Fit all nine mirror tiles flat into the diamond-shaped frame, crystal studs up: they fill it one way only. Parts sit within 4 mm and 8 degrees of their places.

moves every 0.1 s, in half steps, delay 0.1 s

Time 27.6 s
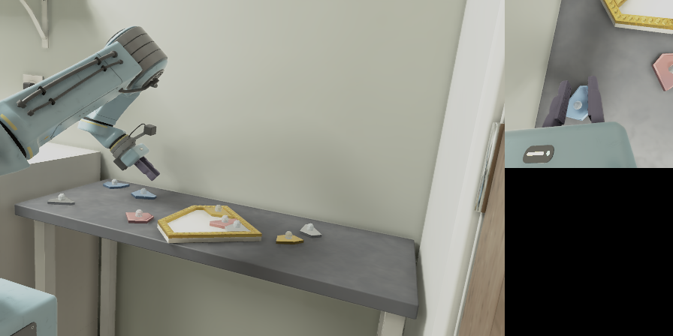C512 R442565510575566502502501400028e444492450

R473524524500488500500
R489514511500494500500
hold
hold
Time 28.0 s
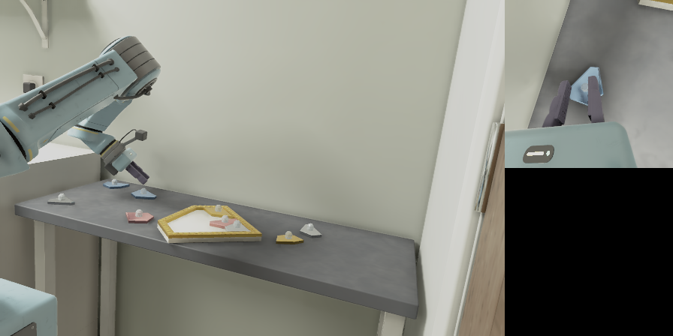C512 R436569515575566509512501401028e440496454

hold
R500512500
R499522499
R499526501
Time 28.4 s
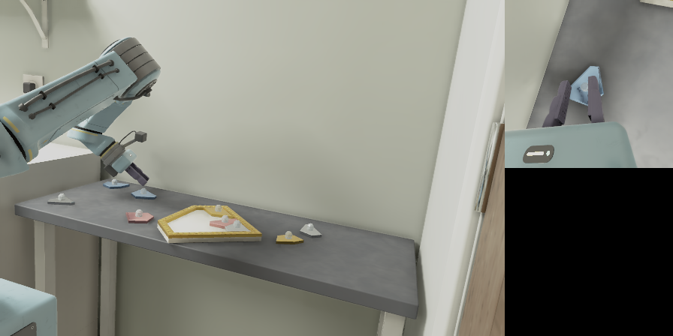C512 R436571515575566509512501401028e441496454

R499522501
R500516503
R500510503
R500504503
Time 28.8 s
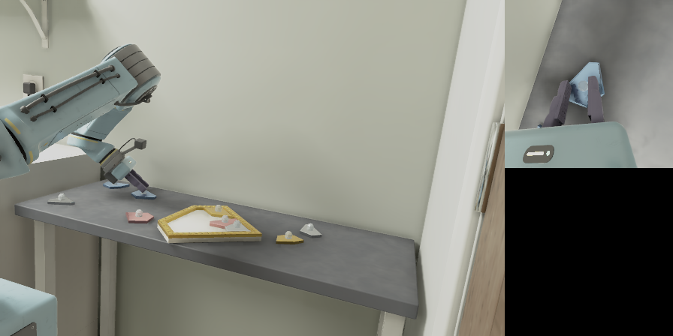C512 R435575515575566509511501401028e440499456

hold
hold
R500500500500500500472
hold
hold
